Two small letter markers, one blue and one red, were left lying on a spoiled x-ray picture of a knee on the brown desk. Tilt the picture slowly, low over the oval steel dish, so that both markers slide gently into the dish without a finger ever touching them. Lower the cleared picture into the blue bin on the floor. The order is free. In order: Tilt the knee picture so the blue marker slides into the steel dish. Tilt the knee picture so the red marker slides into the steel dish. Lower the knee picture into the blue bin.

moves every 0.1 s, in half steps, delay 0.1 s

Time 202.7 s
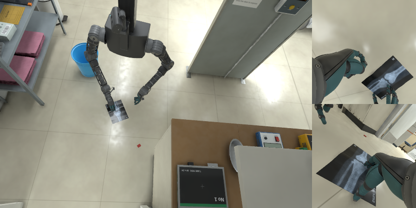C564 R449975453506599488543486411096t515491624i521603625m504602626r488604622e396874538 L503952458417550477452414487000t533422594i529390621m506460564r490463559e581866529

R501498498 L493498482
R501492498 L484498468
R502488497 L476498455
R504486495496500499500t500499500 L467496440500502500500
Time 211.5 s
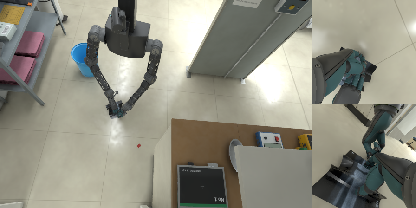C564 R458976445501600498544497410070t515505624i521589626m504589626r488589622e399875523 L462964426412547497453412500000t533422594i529389621m506460564r490463559e540875491

Rt500501500i500497500m500495500r500495500 L494504518
R501502498t500501500m500499500r500497500 L495504516i498497499
Rt500505500i500499500m500499500 L494502515
L495502514i498497499
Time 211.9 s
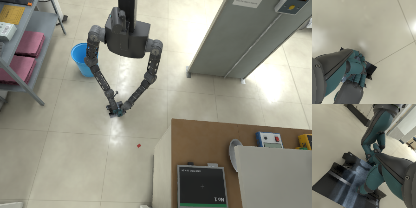C564 R458976444501600498544497410059t515508624i521583626m504582626r488582622e399875523 L461964428412547497453412500000t533422594i529389621m506460564r490463559e540875492

R500500503r500496500 L496504512i498498499
R502500501500500500500t500505500i500498500m500498500r499500500
Rt500505500r500495500 L498504506r500500499
Ri500498500m500497500
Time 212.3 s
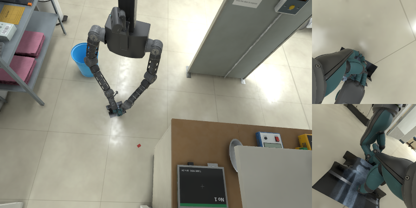C564 R458976444501600498544498410054t515512624i521580626m504581626r488579622e399875523 L461964429412547497453412499000t533422594i529389621m506460564r490463559e541875493

Rr500494500
Ri500499500m500497500r500496500 Li499498499
Ri500499500r500496500
Lr501499500
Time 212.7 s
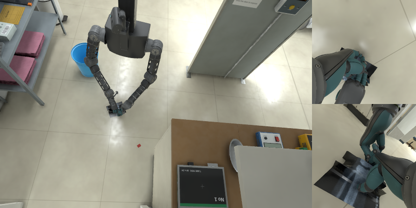C564 R458976444501600498544498410047t516516624i521578626m504577626r487574622e399875522 L461964429412547497453412499000t533422594i528390621m506460564r490463558e541875493

Ri500499500m500499500r500498500 Li499499500
Rt500501500m500499500r500498500
hold
Rt500502500m500499500r500498500
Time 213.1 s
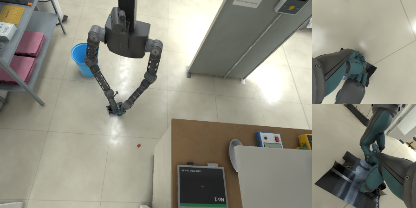C564 R458976444501600498544498410045t515516624i521576626m504576626r487572622e399875522 L461964429412547497453412499000t533422594i528390621m506460564r491462558e541875493

Lr499501501
L498500503
L500496503
L506492499
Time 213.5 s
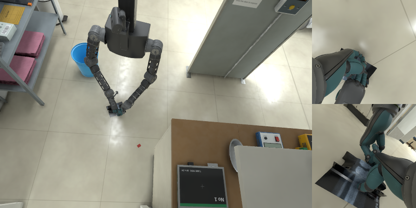C564 R458976444501600498544498410044t516517624i521576626m504575625r487571622e399875522 L461964429412547497453412499000t533422594i528390621m506460564r490462559e541875493

Ri500499500m500499500r500499500 L518484496i501500500
Rt499497500i500503500m500505500r500510500 L532476497i501501500
R500500500500502500500 L549472502e555500514
R500500503500506500500 L560470507e568496516
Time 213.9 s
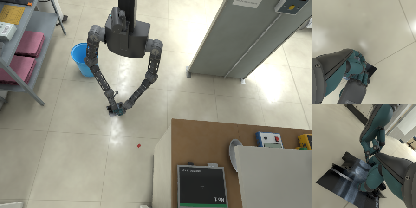C564 R458976444501600498544498410046t515516624i521577626m504577626r487575622e399875523 L465960429412547497453412499000t533422594i528390621m506460564r490463559e548876495

R502500504500510500500t500498500 L566472515e570496520
R502500504500514500500 L568474519
R499500504500518500500 L569478522
R497500508500522500500 L566480522
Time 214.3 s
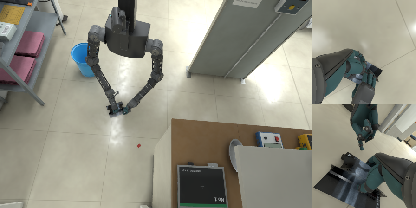C564 R458976445501600498537498407051t515514625i521579626m504580626r487580622e403876527 L479954432412547497453412499000t533422594i528390621m506460564r490463559e562875501

R498500506500522500500 L565482524
R498500506502522501500 L563484522
R499500504499522502500 L556488519
R501500506499522502500 L545490514
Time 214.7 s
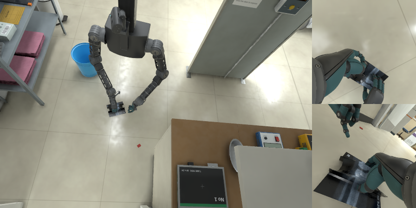C564 R458976446501600498522498402051t515514625i521579626m504580626r487580622e410877533 L492951437412547497453412499000t533422594i528390621m506460564r490463559e573872507

R501500506500522500500 L530494510
R499500504500522500500 L518496509
R498500503500518500500
R498500503500514500500
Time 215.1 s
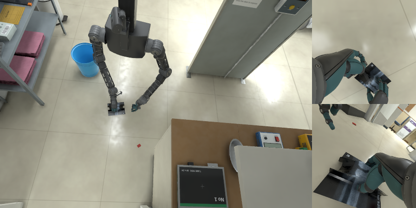C564 R458976447501600498508498400051t515514625i521579626m504580626r487580622e416877537 L498949439412547497453412499000t533422594i528390621m506460564r490463559e576870509

R500500500499510502500
R500500500500506500500
hold
hold
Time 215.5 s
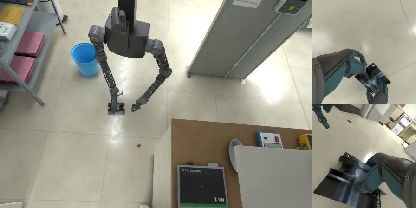C564 R458976448501600498500498400051t515514625i521579626m504580626r487580622e420877539 L498949439412547497453412499000t533422594i528390621m506460564r490463559e576870509

R500500500
hold
Rt500506500i500495500m500493500r500489500
R500500500500500503500t500508499i500494499
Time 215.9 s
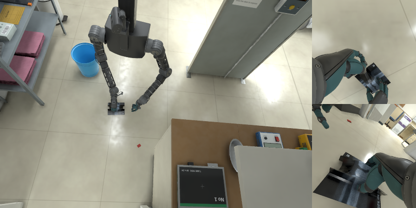C564 R458976448501600498500498400051t515514625i521579626m504580626r487580622e420877539 L498949439412547497453412499000t533422594i528390621m506460564r490463559e576870509

Rt500511500i500490500m500490500
R501502498500500503500t500511500i500487500m500487500r500492500
R502502497502500504500t500510500i500488500m500488500
Rt500498500i500497500m500500499r500494500
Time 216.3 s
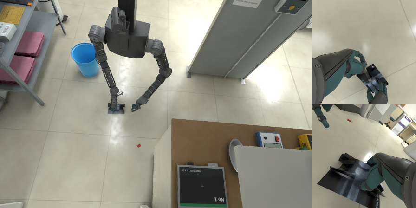C564 R458976447499600498500498400031t515523625i521568626m504568626r487568622e421877538 L498949439412547497453412499000t533422594i528390621m506460564r490463559e576870509

R501504498500502503500t500504499i500499499m500500499
hold
Rt501507499i500498499m500498499r500498500
Rm500497499
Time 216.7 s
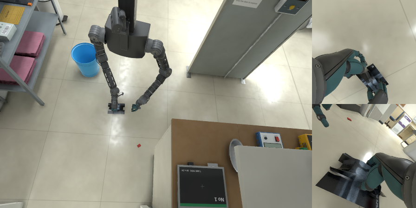C564 R458976447497600499499499400032t515521625i521567626m504568626r487564622e422877538 L498949439412547497453412499000t533422594i528390621m506460564r490463559e576870509

R500502500
hold
hold
hold
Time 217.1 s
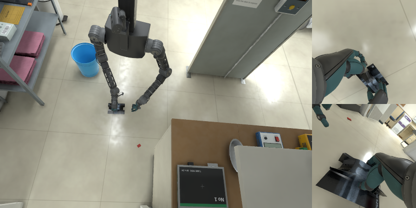C564 R458976447497600499499499400031t515522625i521567625m504568625r487563622e422877538 L498949439412547497453412499000t533422594i528390621m506460564r490463559e576870509

hold
hold
hold
hold
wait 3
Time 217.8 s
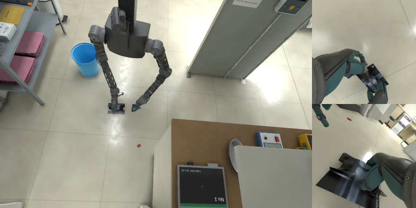C564 R458976447497600499499499400031t515522625i521567625m504568625r487563622e422877538 L498949439412547497453412499000t533422594i528390621m506460564r490463559e576870509

hold
Rt502509498i500496499m500497499
Rt502510498
R500504500502500501500
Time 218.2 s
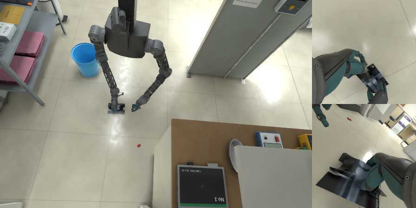C564 R458976447497600499499499400030t515523624i521567625m504568625r487563622e422877538 L498949439412547497453412499000t533422594i528390621m506460564r490463559e576870509

hold
R499504502503500500500
R499504502
hold
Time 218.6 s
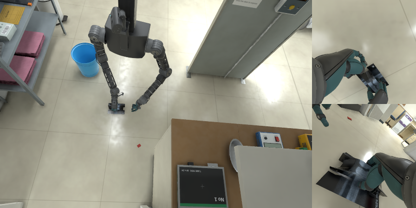C564 R458976447497600500499500400030t516523624i521567625m504568625r487563622e422878537 L498949438412547497453412499000t533422594i528390621m506460564r490463559e576870509

hold
hold
hold
hold
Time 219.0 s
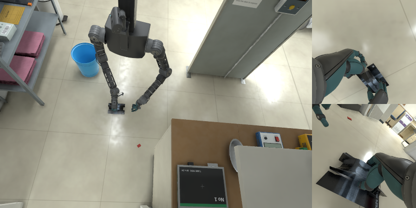C564 R458976447497600500499500400030t516523624i521567625m504568625r487563622e421878537 L498949438412547497453412499000t533422594i528390621m506460564r490463559e576870509

hold
Rt500509498
hold
hold
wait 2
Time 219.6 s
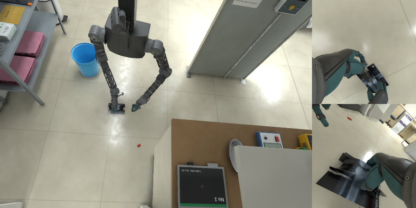C564 R458976447497600500499500400030t516523624i521567625m504568625r487563622e421878537 L498949438412547497453412499000t533422594i528390621m506460564r490463559e576870509

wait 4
R499502502
R499500502
R499494502500498500500t499509499r501499499
R499490502498498499500
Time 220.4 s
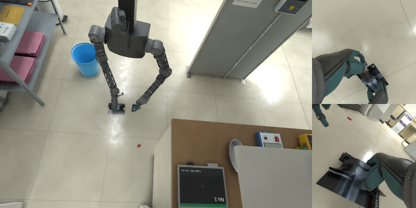C564 R458976447497600500499500400030t516523624i521567625m504568625r487563622e421878538 L498949438412547497453412499000t533422594i528390621m506460564r490463559e576870509

R499490502500500497500
R500492500
Rt500507498
Rt500506499i500497500
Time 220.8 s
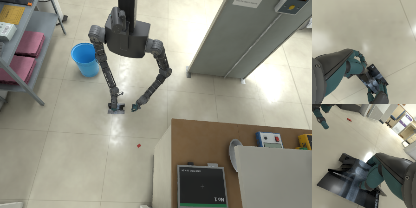C564 R458974447498600500500500400030t515523625i521567625m504568625r488562622e420877539 L498949439412547497453412499000t533422594i528390621m506460564r490463559e576870509

hold
Rt500507499
hold
hold
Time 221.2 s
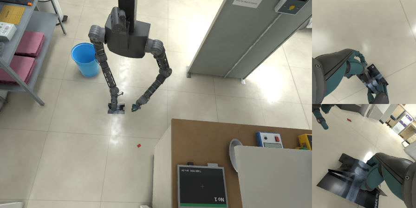C564 R458974447498600500500500400030t515522625i521567626m504568625r488562621e420877539 L498949439412547497453412499000t533422594i528390621m506460564r490463559e576870509

hold
hold
R501498496
hold
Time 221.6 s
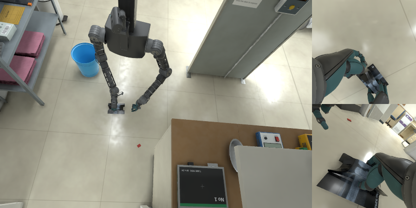C564 R458974447498600500500500400030t515522625i521567626m504568625r488562621e420877538 L498949439412547497453412499000t533422594i528390621m506460564r490463559e576870509

hold
hold
hold
R502496501r500500501
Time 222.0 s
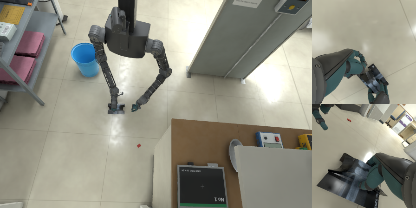C564 R458974447498600500500500400030t515522625i521567626m504568625r488562621e420877538 L498949438412547497453412499000t533422594i528390621m506460564r490463559e576870509

R500488500
R500478500e478500503
R500470500e464498501
R498464499e468498503
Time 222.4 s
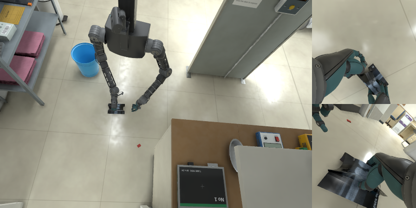C564 R458971447498600500500500400030t515522625i521567626m504568625r488562622e416877539 L498949439412547497453412499000t533422594i528390621m506460564r490463559e576870509

R497462500e477496508
R502466501e480498507
R502470501e478498503
R500478500e480498497
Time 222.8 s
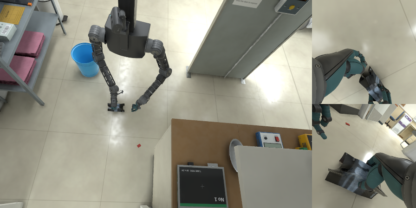C564 R458963447498600500500500400030t515522625i521567626m504568625r488562622e412877540 L498949439412547497453412499000t533422594i528390621m506460564r490463559e576870509

R498486499e482498494
Re489498494
hold
R502500501
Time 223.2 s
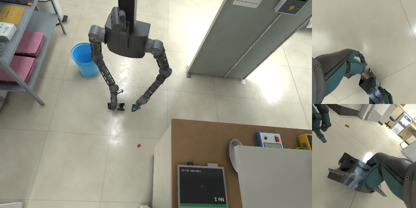C564 R458961447498600500500500400030t515522625i521567626m504568625r488562622e409877539 L497949438412547497453412499000t533422594i528390621m506460564r490463559e576870509

hold
hold
hold
R497494498
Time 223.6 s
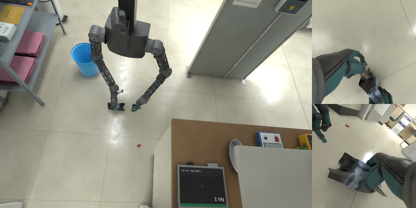C564 R458961447498600500500500400030t515522625i521567626m504568625r488562622e409877539 L498949439412547497453412499000t533422594i528390621m506460564r490463559e576870509

R495486496
R489476494
R483464492498500499500t501507499r500500499
R476452489497502500500
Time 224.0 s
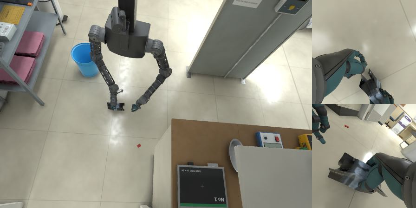C564 R457958446498600500500500400030t515522625i521567626m504568625r488562622e408876540 L498949439412547497453412499000t533422594i528390621m506460564r490463559e576870509

R468442486497504500500
R459432482494504501500
R450424477493504500500
R444420475493506500500e451486506
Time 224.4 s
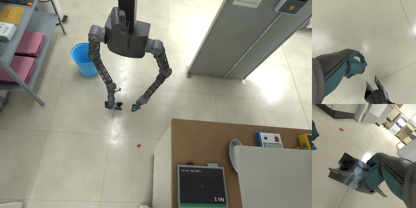C564 R449945443498600496497496400030t516523625i521567626m504568625r488562621e400874543 L498949439412547497453412499000t533422594i528390621m506460564r490463559e576870509

R438420473493506500500e452486501
R438422473492506501500e454484501
R436424472492508501500e457484500
R436426472493508500500
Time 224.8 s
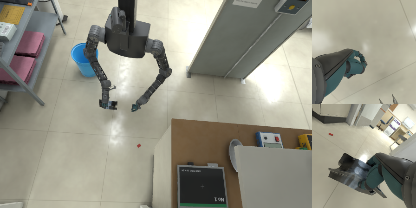C564 R437928437498600491493491401030t516523625i521567626m504568625r488562621e390871543 L497949438412547497453412499000t533422594i528390621m506460564r490463559e576870509

R434426471493506500500
R433428470493504500500
R433428470493506500500
R432430471494506501500
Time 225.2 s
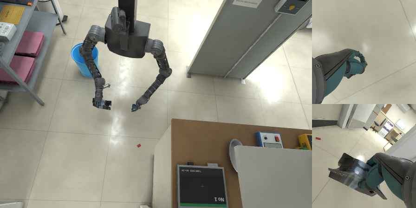C564 R423913431498599486489486402030t516523625i521567626m504568625r488562621e381867542 L498949439412547497453412499000t533422594i528390621m506460564r490463559e576870509

R432430471494504501500
R430432470494504501500
R428432469494504501500e450468483
R428432469
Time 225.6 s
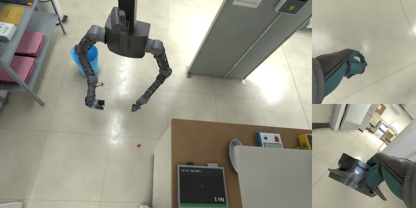C564 R409899425497598482485482403030t516523625i521567626m504568625r488562621e372862539 L498949439412547497453412499000t533422594i528390621m506460564r490463559e576870509

R428432469497502500500
R428434469497504500500
R430438470
R438444473497502500500
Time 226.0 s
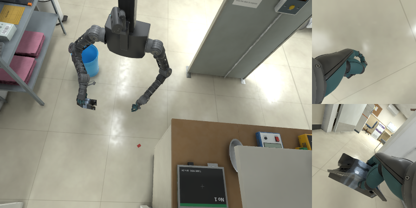C564 R394885419496598480483480404030t516523625i521567626m504568625r488562621e363855535 L498949438412547497453412499000t533422594i528390621m506460564r490463559e576870509

R445450476
R456460482
R464468485
R477480490
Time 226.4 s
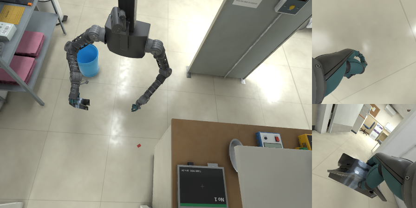C564 R383875415496598479483479404030t516523625i521567626m504568625r488562621e359850533 L497949439412547497453412499000t533422594i528390621m506460564r490463559e576870509

R486488492
R495496496
hold
hold
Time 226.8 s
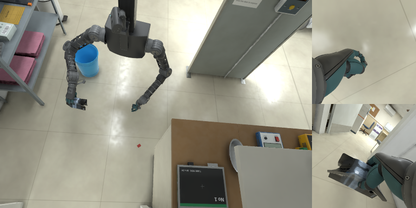C564 R381873413496598479483479404030t516523625i521567626m504568625r488562621e358849532 L498949439412547497453412499000t533422594i528390621m506460564r490463559e576870509

hold
R500500500
R500496500 L500496500e504494495
R500488500i499496499r500501501e497484500 L500488500e504486495
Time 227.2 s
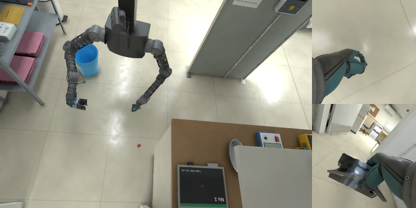C564 R381873413496598479483479404030t516523625i521567626m504568625r488562621e358849532 L498949439412547497453412499000t533422594i528390621m506460564r490463559e577870509

R500478500e497474500 L501478498e502478497
R500470500e497468500 L501470498e500470500
R500462500e500462500 L500462500e500462500
R500456500e500456500 L500456500e500456500
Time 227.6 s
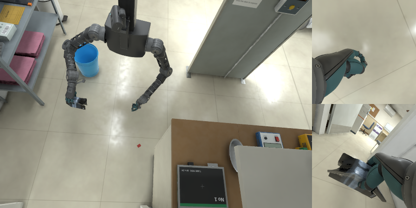C564 R381868413496598479483479404030t516523625i521567626m504568625r488563622e357842532 L498944438412547497453412499000t533422594i528390621m506460564r490463559e577864508

R500448500e498452499 L500450500e502454501
R500444500e497452498 L500444500e504454501
R498450499e498454499 L500450500e503456500
R498456499e500458500 L500456500e500456500
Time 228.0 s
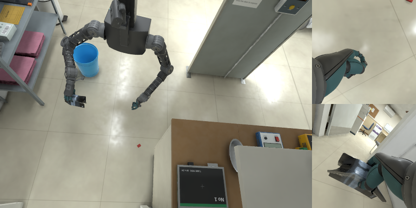C564 R381859413496598479483479404030t516523625i520567626m504568625r488563622e357835532 L498935439412547497453412499000t533422594i528390621m506460564r490463559e578857509

R500458500e502458501 L500458500e498458499
R500456500e500456500 L500456500e500456500
R500456500t499507499e500456500 L500456500e500456500
R500458500e500456500 L500458500e500456500
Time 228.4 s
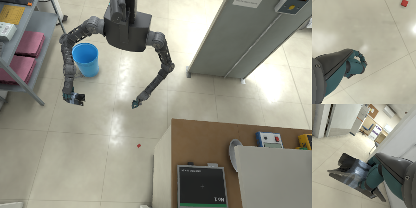C564 R381848413496598479483479404030t516523625i520567626m504568625r488563622e357824531 L498924439412547497453412499000t533422594i528390621m506460564r490463559e578846509

R500456500e500456500 L500456500e500456500
R500458500e500456500 L500458500e500456500
R500458500e500456500 L500458500e500456500
R500456500e500456500 L500456500e500456500
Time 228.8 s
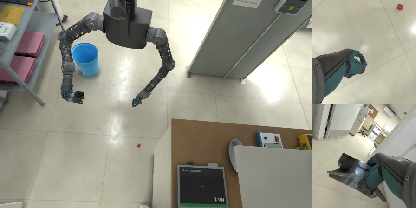C564 R381839413496598479483479404030t515522625i520567626m504568625r488563622e357815531 L498916439412547497453412499000t533422594i528390621m506460564r490463559e578837509

R500456500e500456500 L500456500e500456500
R500454500e500456500 L500456500e500456500
R500456500e500456500 L500458500e500456500
R500454500e500456500 L500454500e500456500
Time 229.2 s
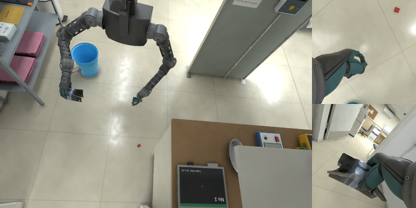C564 R381831413496598479483479404030t515522625i520567626m504568625r488563622e357808531 L498908439412547497453412499000t533422594i528390621m506460564r490463559e578830509

R500458500e500456500 L500458500e500456500
R500458500e500456500 L500456500e500456500
R500458500e500456500 L500456500e500456500
R500456500e500456500 L500456500e499456502
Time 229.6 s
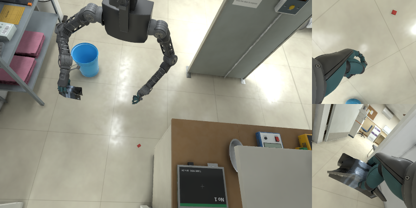C564 R381822413496598479483479404030t515522625i520567626m504568625r488563622e357799531 L498899439412547497453412499000t533422594i528390621m506460564r490463559e578821509

R500456500e500456500 L500458500e497456500
R500456500e500456500 L500458500e498456499
R500456500e500456500 L500456500e500456500
R500456500e500456500 L500456500e500456500
